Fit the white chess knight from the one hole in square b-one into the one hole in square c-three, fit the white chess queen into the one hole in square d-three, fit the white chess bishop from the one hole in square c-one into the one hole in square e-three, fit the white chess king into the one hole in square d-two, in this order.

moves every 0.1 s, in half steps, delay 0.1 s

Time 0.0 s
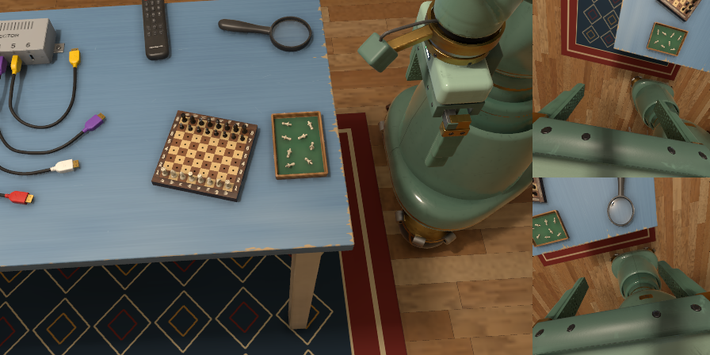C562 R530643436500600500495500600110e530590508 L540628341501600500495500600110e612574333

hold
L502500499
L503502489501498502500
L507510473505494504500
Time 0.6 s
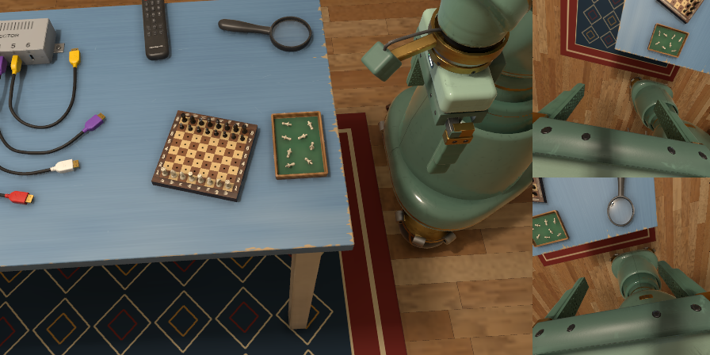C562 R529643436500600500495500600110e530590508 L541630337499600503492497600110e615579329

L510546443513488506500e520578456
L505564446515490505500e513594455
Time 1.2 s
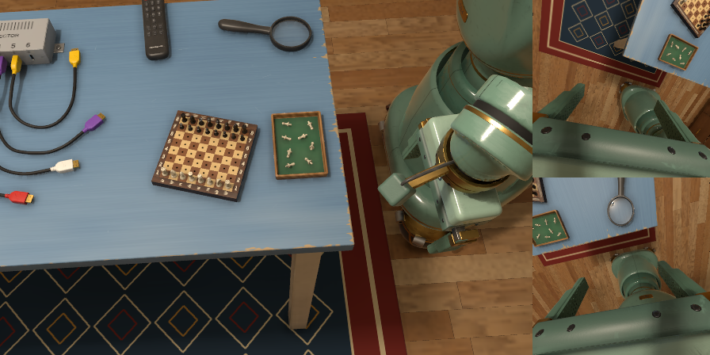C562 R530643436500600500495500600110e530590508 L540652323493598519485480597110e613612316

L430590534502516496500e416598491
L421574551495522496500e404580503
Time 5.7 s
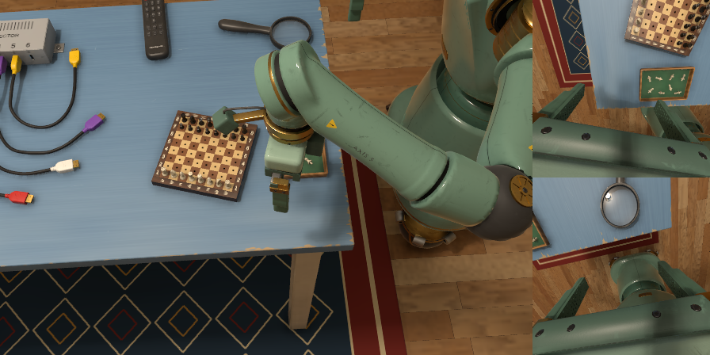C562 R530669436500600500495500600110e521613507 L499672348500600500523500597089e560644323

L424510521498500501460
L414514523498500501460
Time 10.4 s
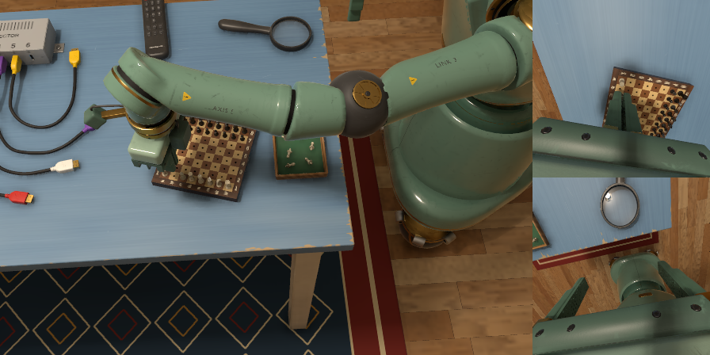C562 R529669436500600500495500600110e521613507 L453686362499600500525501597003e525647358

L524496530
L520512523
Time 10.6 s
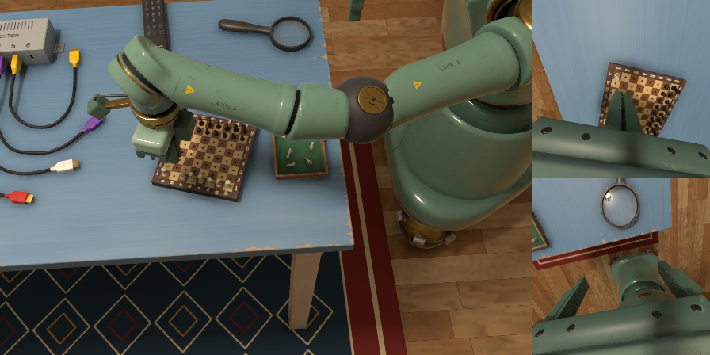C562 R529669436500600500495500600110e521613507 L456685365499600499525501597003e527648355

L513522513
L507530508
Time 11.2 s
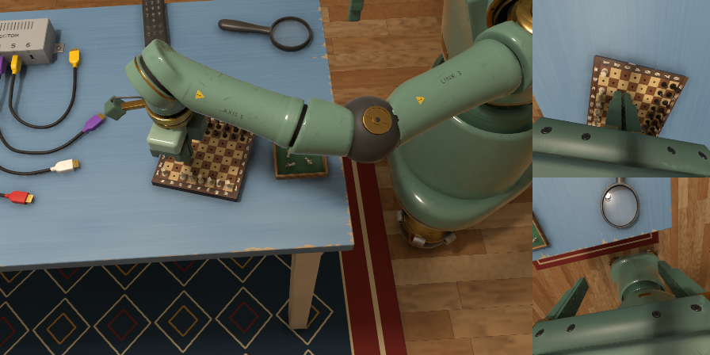C562 R529669436500600500495500600110e521613507 L458692367500600500525500597003e528652353

hold
L503500501
L503504501
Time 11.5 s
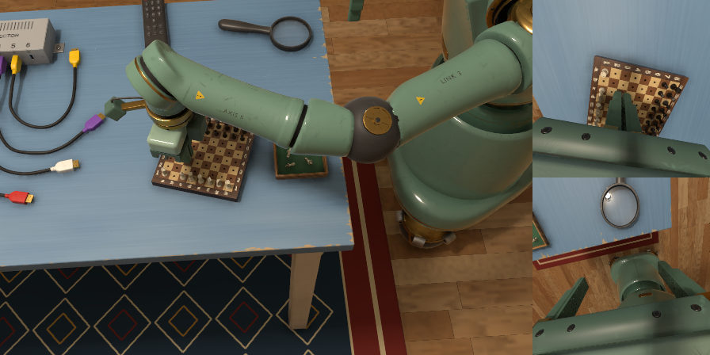C562 R529669436500600500495500600110e521613507 L458692367500600500525500597003e528652353

L502506499500498500500
L502506499
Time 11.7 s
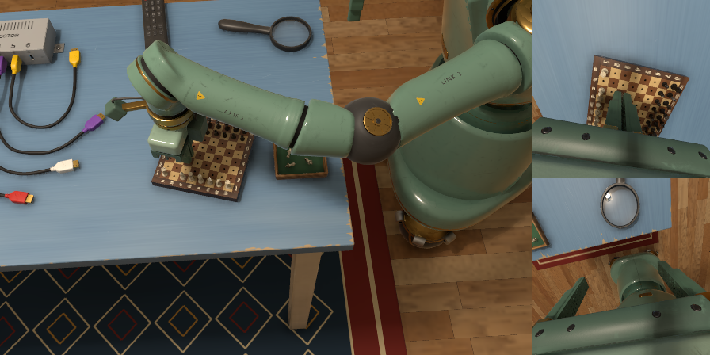C562 R529669436500600500495500600110e521613507 L458693367500600500525500597003e528652352

L503506501
L500506500
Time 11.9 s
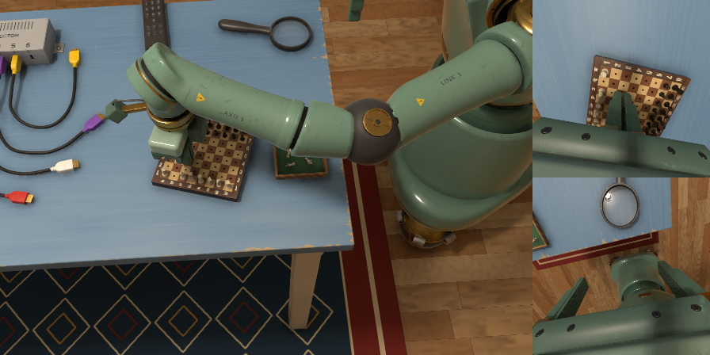C562 R529669436500600500495500600110e521613507 L458694367500600500524500597003e528653352

L500504500
hold
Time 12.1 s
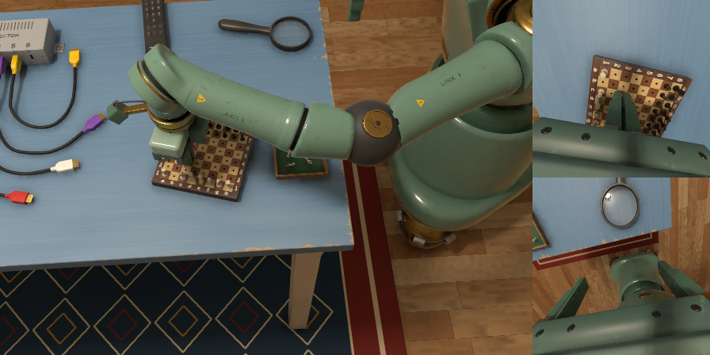C562 R529669436500600500495500600110e521613507 L458695367500600500524500597003e528653352

hold
L503500501500500500513
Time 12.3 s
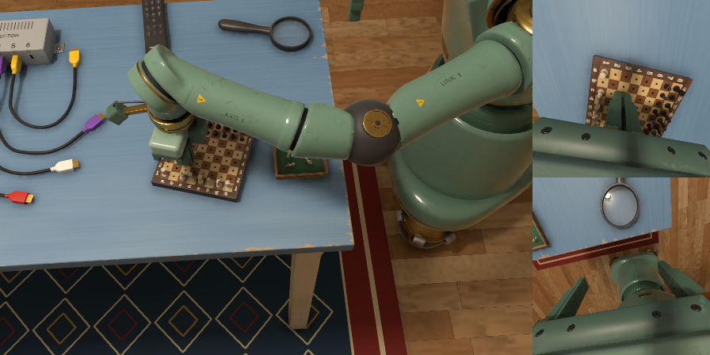C562 R529669436500600500495500600110e521613507 L458695367500600500524500597003e528653352

hold
hold
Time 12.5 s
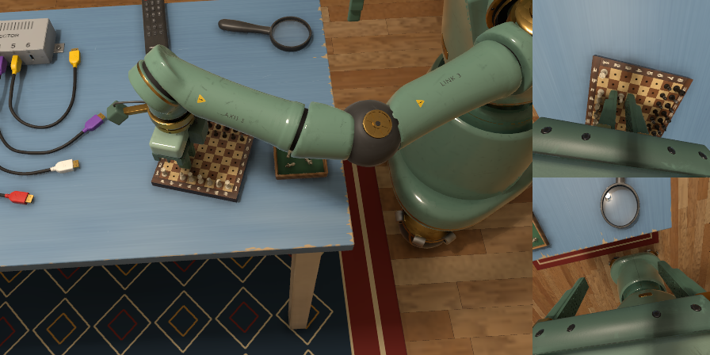C562 R529669436500600500495500600110e521613507 L458695367500600500524500597016e528653352

hold
L500490500
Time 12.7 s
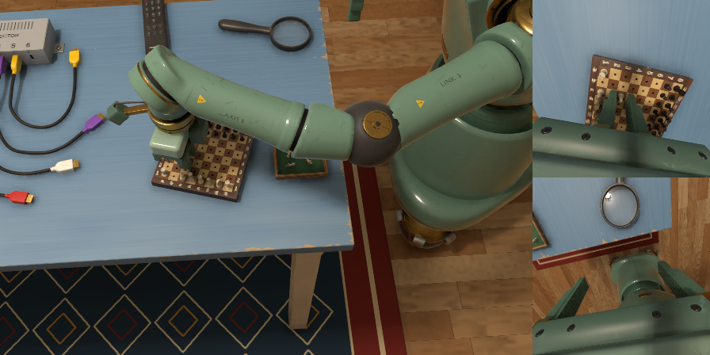C562 R529669436500600500495500600110e521613507 L458695367500600500524500597016e528653352

L500478500
L501468502
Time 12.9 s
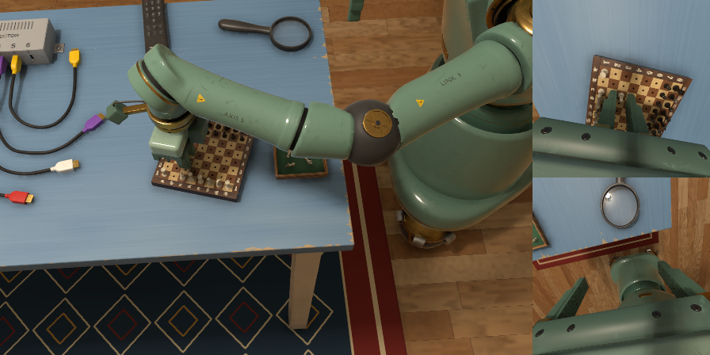C562 R529669436500600500495500600110e521613507 L458693367500600500524500597016e528652352

L503462501
L505466488
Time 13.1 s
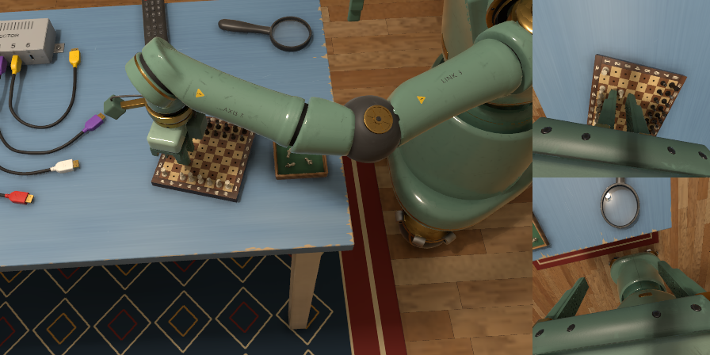C562 R529669436500600500495500600110e521613507 L458689367500600500524500597016e528650353

L508478470
L510494462
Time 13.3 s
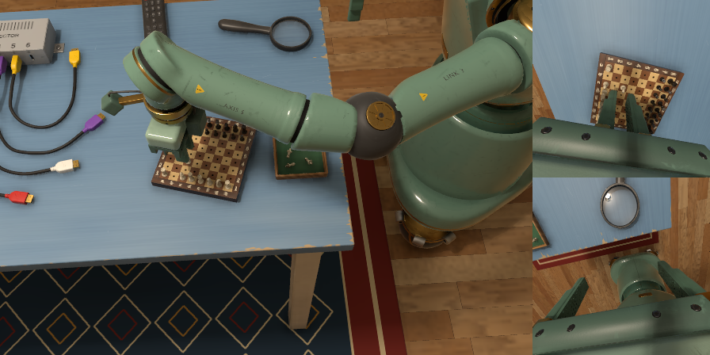C562 R529669436500600500495500600110e521613507 L459686364500600500524500597016e529649352

L510510462
L507516473
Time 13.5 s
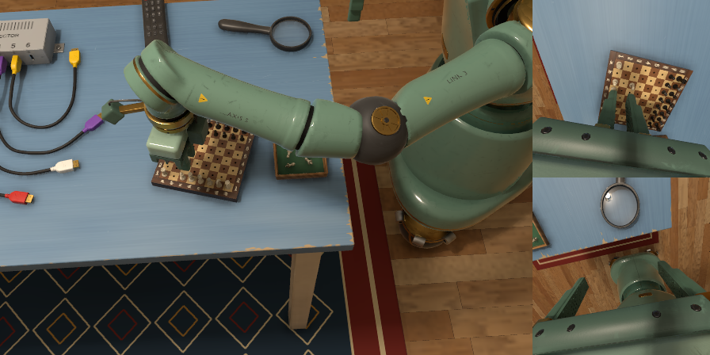C562 R529669436500600500495500600110e521613507 L460687360500600500524500597016e530649349

L505508488
hold
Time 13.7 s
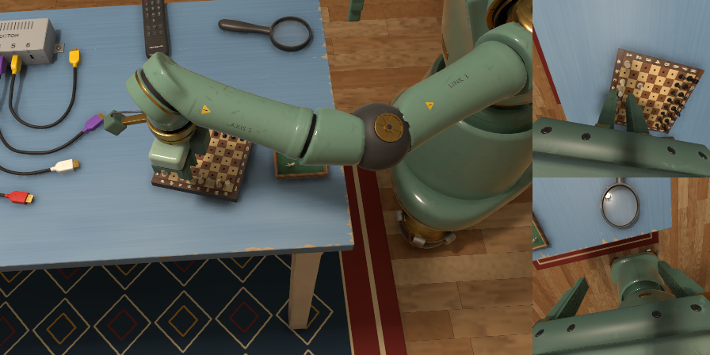C562 R529669436500600500495500600110e521613507 L460689358500600500524500597016e531650348

hold
L501512502
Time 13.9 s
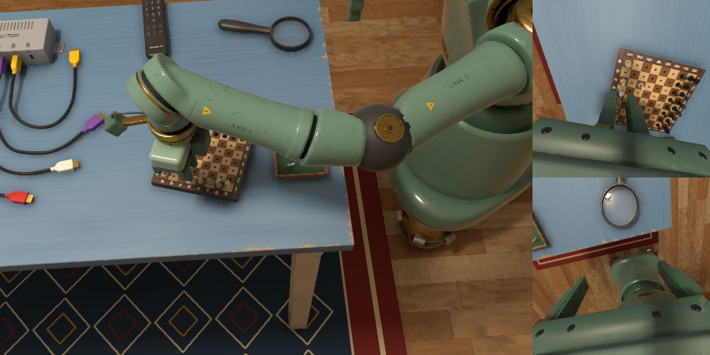C562 R529669436500600500495500600110e521613507 L460689359500600500524500597016e531650348

L501526502
L502526499
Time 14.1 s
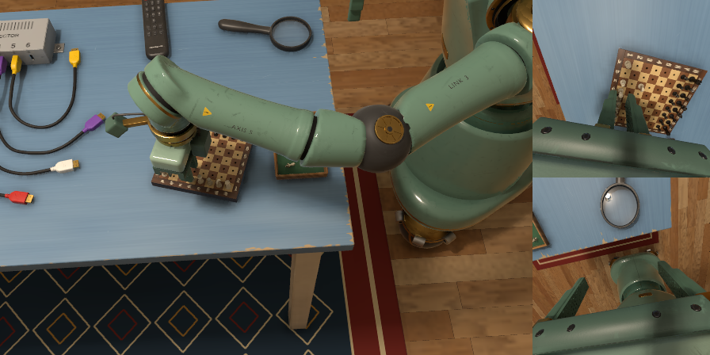C562 R529669436500600500495500600110e521613507 L460692359500600500524500597016e531652348

L502518499
L502510499
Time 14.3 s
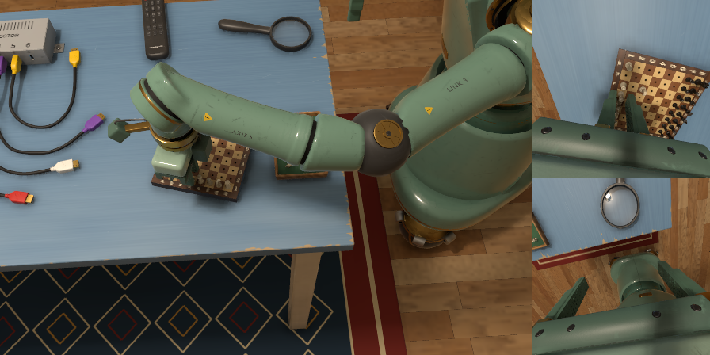C562 R529669436500600500495500600110e521613507 L460694358500600500524500597016e531653348

hold
hold
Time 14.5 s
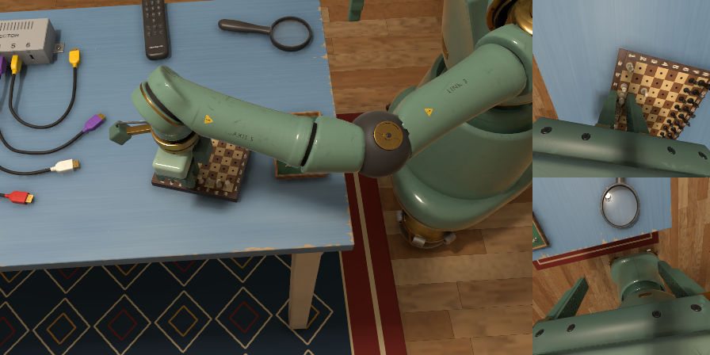C562 R529669436500600500495500600110e521613507 L460695358500600500524500597016e531653348

hold
L501498502500500500484
hold
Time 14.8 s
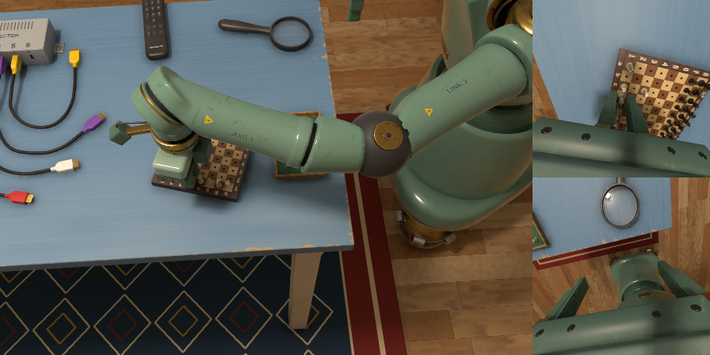C562 R529669436500600500495500600110e521613507 L460694358500600500524500597013e531653348

hold
hold
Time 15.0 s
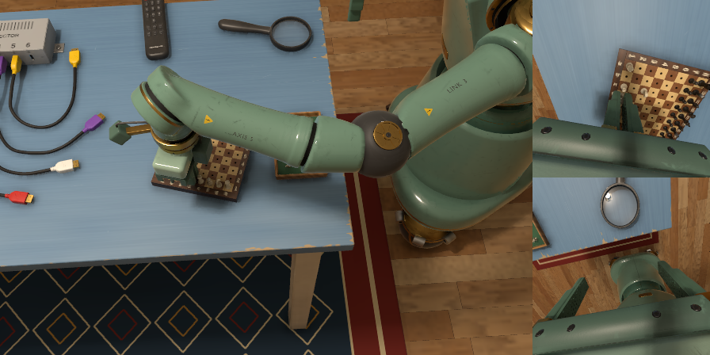C562 R529669436500600500495500600110e521613507 L460694358500600500524500597005e531653348

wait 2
L501490502
L501480502
L503470501
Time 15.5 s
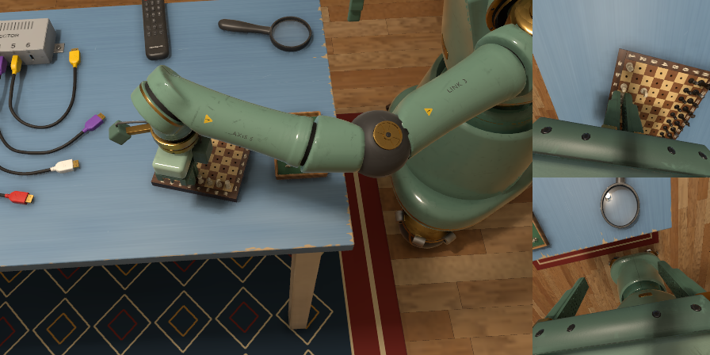C562 R529669436500600500495500600110e521613507 L460693359500600500524500597005e531652348

L503466501
L502466508
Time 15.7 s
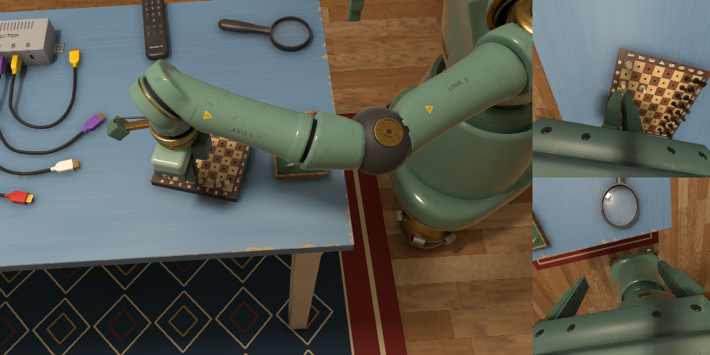C562 R529669436500600500495500600110e521613507 L461690359500600500524500597005e531650348

L504472519
L508484530
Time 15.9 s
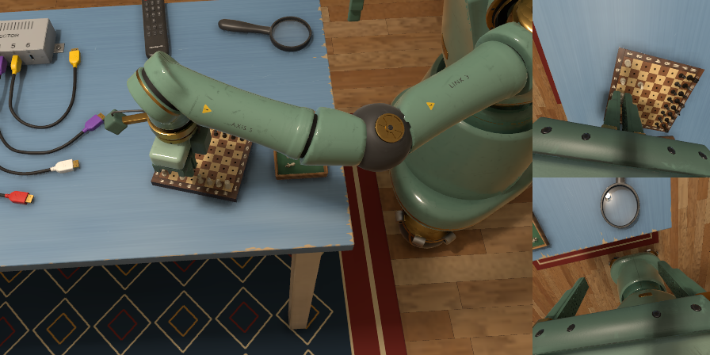C562 R529669436500600500495500600110e521613507 L461687360500600500524500597005e530649349

L511498535
L509512527
